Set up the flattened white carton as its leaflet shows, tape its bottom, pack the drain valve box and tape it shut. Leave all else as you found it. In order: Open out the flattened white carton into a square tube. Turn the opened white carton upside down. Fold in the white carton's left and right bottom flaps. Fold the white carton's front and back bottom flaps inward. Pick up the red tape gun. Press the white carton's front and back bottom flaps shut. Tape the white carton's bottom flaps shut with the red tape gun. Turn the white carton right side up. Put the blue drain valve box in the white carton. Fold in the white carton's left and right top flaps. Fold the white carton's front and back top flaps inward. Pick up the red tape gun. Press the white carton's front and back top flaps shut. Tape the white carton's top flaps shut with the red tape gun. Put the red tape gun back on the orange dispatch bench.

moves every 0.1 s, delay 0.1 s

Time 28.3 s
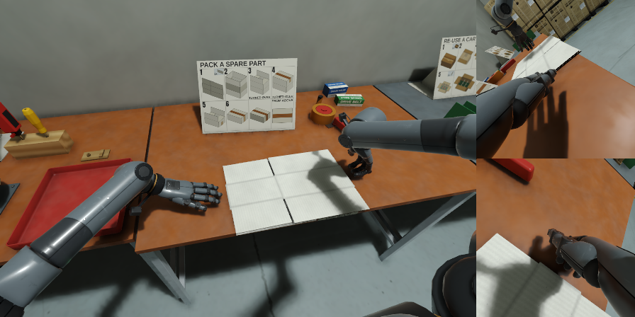C545 R595648380460591492589541518000t567595579i527581605m506585610r484579606e606545301 L459658347514599502403514481028t558397574i533357596m506347601r478356597e403598262 E486546

R500507500 L500510500
hold
hold
Rm500500501 Lm500502503
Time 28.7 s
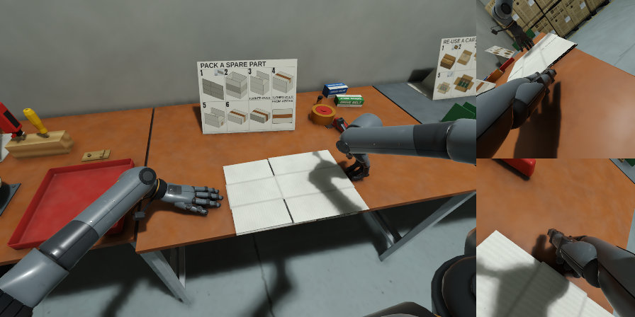C545 R595651381461592493590540518000t567595579i527581605m506585610r484579606e605548303 L459662348515599503403515481029t558397574i533357596m506346599r478356597e405600262 E486546

L501501500
R497501499 L506502501m500503504
R494500498m500501501 L510503502
R490500498m500500501 L511503502
R488500498 L510503502
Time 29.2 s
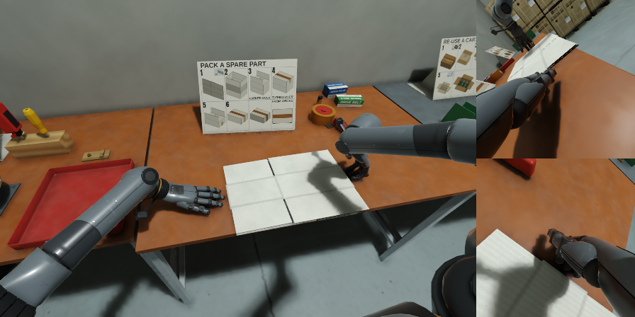C545 R594651380461592493590540518000t567595579i527581605m506585611r484579606e605547303 L461662348515599503403515481029t558397574i533357596m506345599r478356597e406600263 E486546

R487499497 L506502501
R486499498
R486499499m500500499r500496499 Lm500505505
R485499499i500496499m500499499r501494499 Lm500504504
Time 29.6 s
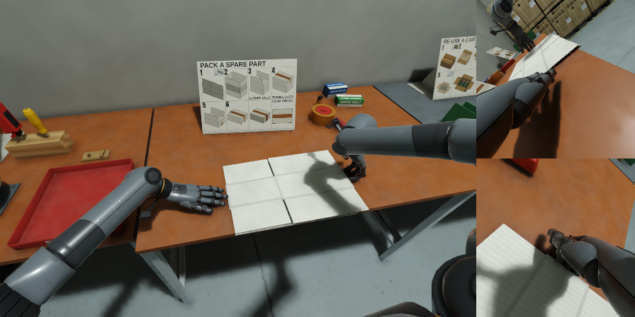C545 R590650379461592493590540518000t567595579i528584605m506586612r484584606e605547303 L463662349516599504403516481029t558397574i533357596m506346600r478356597e407600263 E486546

R482495499500500501500m500498499r501492499 Lm500504504
R479489498500500500500i499493499m500497499r501491499
R478480498500500500500i499492499m500496499r501489499 Lm500503504
R477473499501499500500i499491499m500495499r501487498 Lm500502502
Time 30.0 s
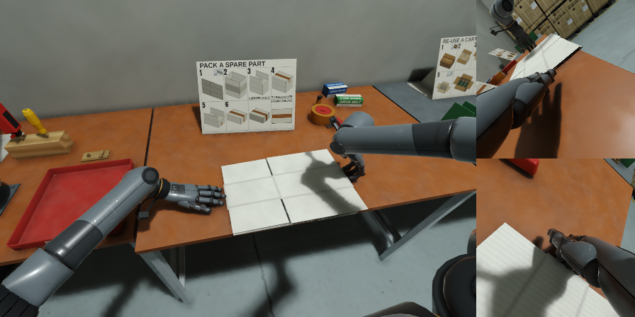C545 R588647378463593493591538518000t567595579i528586605m506588611r484586606e605545302 L462662349517598505404518481027t558397574i533357596m506349603r478356597e406600263 E486546

R475471499500499500500i499490499m500494499r501486498 Lm500502502
R472470498500500500500i499489499m500494499r501486498 L508506499m500500501
R469471496500500500500i499489499r501486498 Lm500499500
R465474495500500500500i499490499r501486498e497489501 Lm500499499
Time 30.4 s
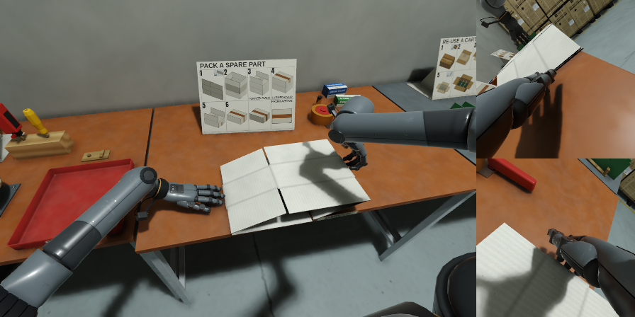C545 R584633378467594494592534518000t567595579i527584604m506585610r484583605e607540300 L461662349519598505404519480027t558397574i533357596m506350604r478356597e406601263 E486546

R461477495e495489503
R458479494499499501500r501490500
R455483493499500501500i500497501m500499501r501492502 Lm500498497
R454487493499500501500i500499502m500502501r501495502 Lm500497496
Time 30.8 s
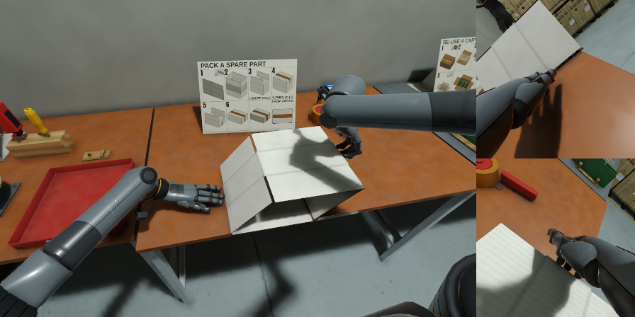C545 R572618376470595495593530519000t567595579i527576602m506582610r485575602e607534300 L462661349518598505404519480026t558397574i533357596m506351606r478356597e407601263 E486546

R451491492i500502503m500503501r500497503 Lm500497496
R451496492i500503503r500499503 L510505501m500497495
R450502491500501504500i500504502r500500503 Lm500497495
R450509491499501506500i500504500r500500501e484500515 Lm500496494
